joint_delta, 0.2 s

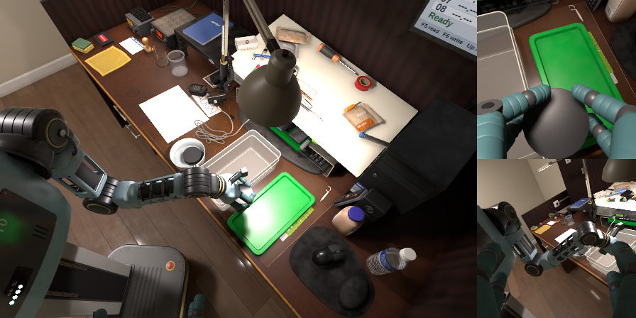R joints 36 29 -12 111 120 -89 69, 381 -63 474, -29 94 -19, 90 20 -38, 112, tips 19 -66 131, 19 66 131, -19 66 131, -19 -66 131. L joints 0 -5 -1 117 -20 -81 112, 507 274 155, 56 26 -79, 43 -90 1, 20, tips 19 22 129, 19 -13 127, -19 -40 131, -19 39 131. Torso joints 752. Camera 507 -47 900, -4 51 -86, 100 6 -1

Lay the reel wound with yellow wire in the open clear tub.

L462498561552474472532511t500504500i500494502m500519497r500481497
